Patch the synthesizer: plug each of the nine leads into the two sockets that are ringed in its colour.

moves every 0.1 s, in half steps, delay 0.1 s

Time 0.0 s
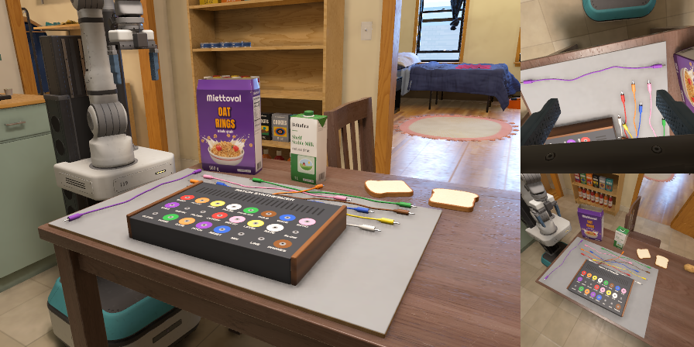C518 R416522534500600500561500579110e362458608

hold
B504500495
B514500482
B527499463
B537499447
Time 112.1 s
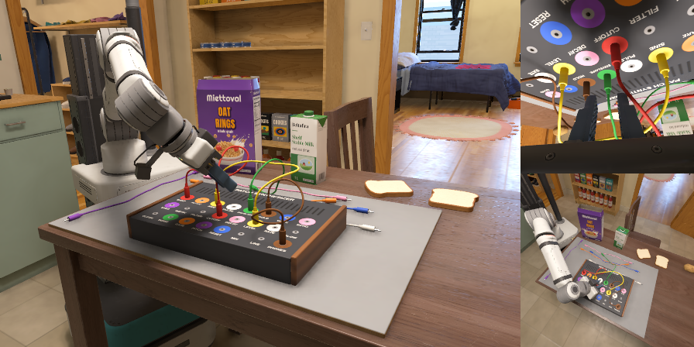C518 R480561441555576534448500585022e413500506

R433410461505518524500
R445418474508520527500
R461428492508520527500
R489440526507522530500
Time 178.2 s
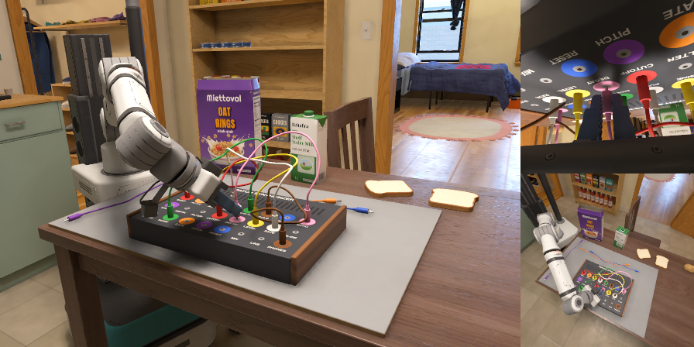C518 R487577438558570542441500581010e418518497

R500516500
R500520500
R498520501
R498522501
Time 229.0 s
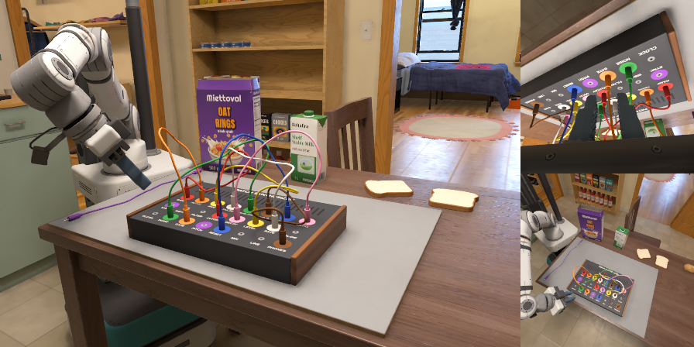C518 R442555427544586526445503583022e399499503

R421464522467492540500
R415486549463490543500
R421506567461488547500
R431522575459488549500
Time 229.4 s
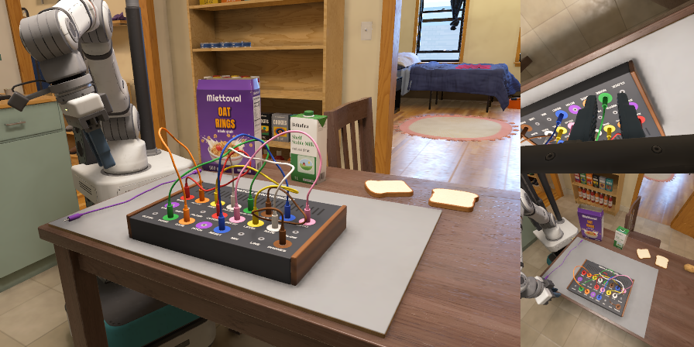C518 R427550434518598506439506579022e397484516

R443538581459490551500
R454546585460490550500
R463550583462490546500
R463552581464490542500
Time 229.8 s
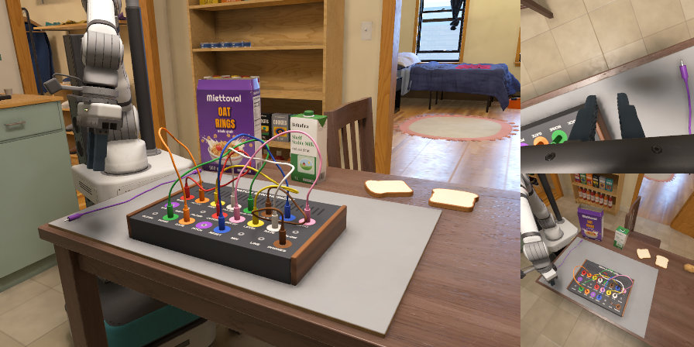C518 R414560452479594472430506572022e397465547

R461550577467490540500
R458550574471490537500
R450550573474492532500
R441552572478494527500
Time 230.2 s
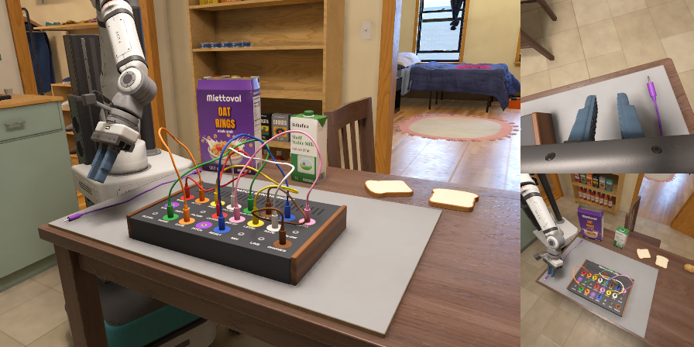C518 R404571469459576450424502566022e398462557

R442552566484498519500
R449550556490498513500
R467540533
R486528511
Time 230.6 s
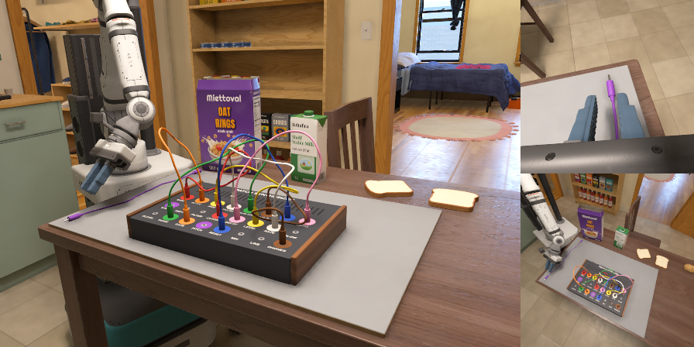C518 R394581480453567442423500563022e399462556

R496514501
hold
hold
hold
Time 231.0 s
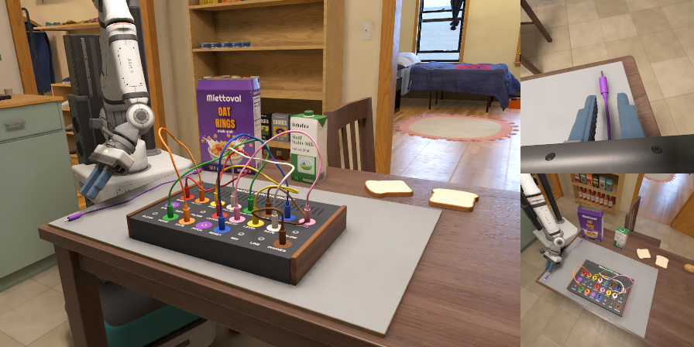C518 R393583480453567443423500564022e400463553

hold
R500500500
R499504496
R494508489500498500500
R490512483500496500500
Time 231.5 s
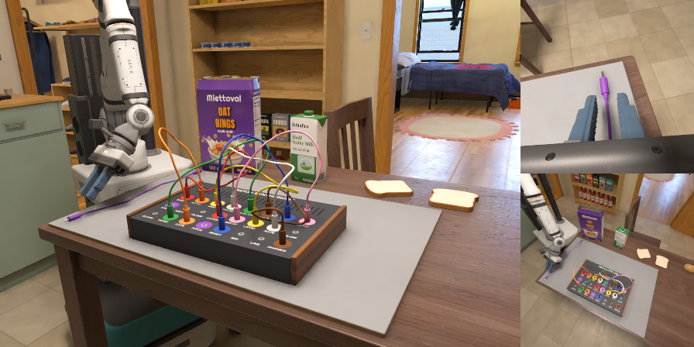C518 R393584479453567442423500563022e400464552

R487518480500492500500
R487520480500490500500
R486520481500492500500
R488520484
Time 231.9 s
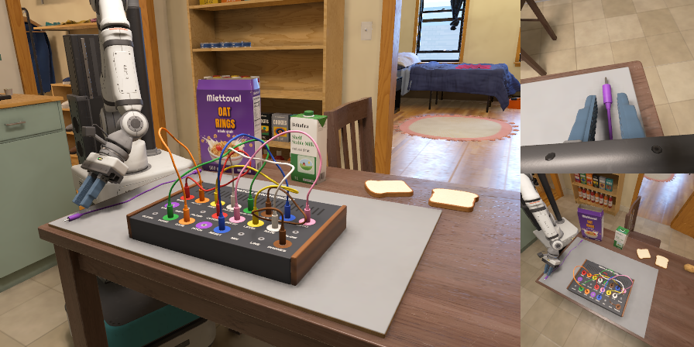C518 R390588474456567440419500559022e400466546

R491520484502498499500
R492516489
R494512492500500500500
R498508497
